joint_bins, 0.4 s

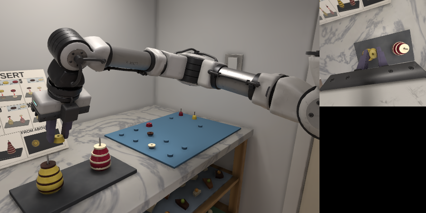R joints 8 96 -81 99 -108 97 86, 712 349 142, 43 3 -90, 6 -100 0, 24. Torso joints 623. Base. Camera 174 530 352, 70 -67 -25, -69 -72 2

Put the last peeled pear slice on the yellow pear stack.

113 130 126 118 128 129 133 53 123 128 128 128
